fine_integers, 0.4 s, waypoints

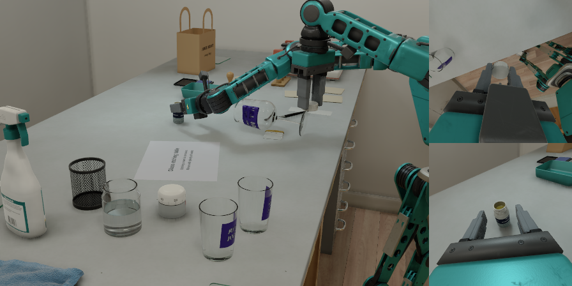R 603 -615 65, 19 -93 -31, -98 -20 1, 64. L 500 -59 218, 0 0 -100, -98 -20 0, 37. Camera 1206 875 557, -41 -84 -36, -90 43 1
60295,-61461,6524,16044,-13087,11621,6369,50005,-5937,21831,24285,-19896,-23,3687

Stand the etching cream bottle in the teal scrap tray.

60862,-64194,3519,16049,-13152,11540,6369,50017,-5952,21820,24285,-19900,-28,3201
